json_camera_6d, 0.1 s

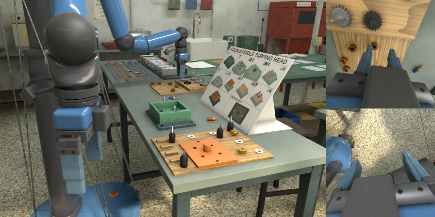R -136 106 482, 0 94 33, -4 33 -94, 94. L 99 -190 1542, 0 95 33, 25 31 -91, 36. Base. Camera 415, 0 -94 -33
{"right": {"position": [-0.136, 0.106, 0.482], "rotation": [0.999, 0.013, -0.041, -0.043, 0.330, -0.943], "gripper": 0.094}, "left": {"position": [0.099, -0.190, 1.542], "rotation": [0.967, -0.085, 0.239, 0.254, 0.314, -0.915], "gripper": 0.036}, "base": [0.000, 0.000, 0.000]}

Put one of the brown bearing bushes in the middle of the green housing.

{"right": {"position": [-0.136, 0.106, 0.482], "rotation": [0.999, 0.013, -0.041, -0.043, 0.329, -0.943], "gripper": 0.094}, "left": {"position": [0.080, -0.176, 1.555], "rotation": [0.955, -0.096, 0.280, 0.296, 0.314, -0.902], "gripper": 0.036}, "base": [0.000, 0.000, 0.000]}
